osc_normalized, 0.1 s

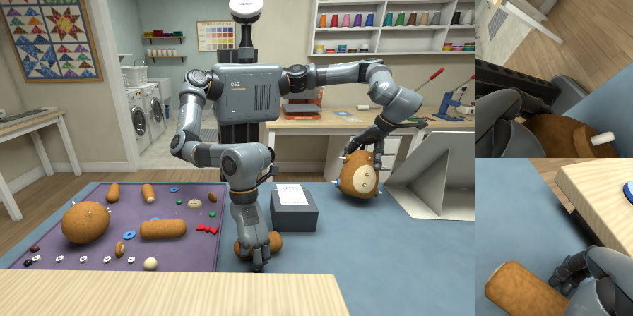R 659 -158 33, -35 -2 -94, 94 6 -35, 69, tips 17 4 123, 27 89 125, 6 89 124, -13 40 66. L 490 289 118, 27 -32 -91, 95 -3 30, 95, tips 17 9 123, 29 -102 124, 6 -104 126, -17 -98 122. Base. Camera 1068 -289 469, -88 21 -42, 24 97 -2

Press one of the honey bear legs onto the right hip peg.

[0.000, 0.000, 0.000, 0.000, 0.000, 0.000, -0.42, 0.000, 0.000, 0.000, 0.000, 0.000, 0.000, 0.000, 0.000, 0.000, 0.000, 0.000, 0.000, 0.000, 0.000, 0.000, 0.000, 0.000, 0.000, -0.68, 0.000, 0.000, 0.000, 0.000, 0.000, 0.000, 0.000, 0.000, 0.000, 0.000, 0.000, 0.000, 0.000, 0.000, 0.000]
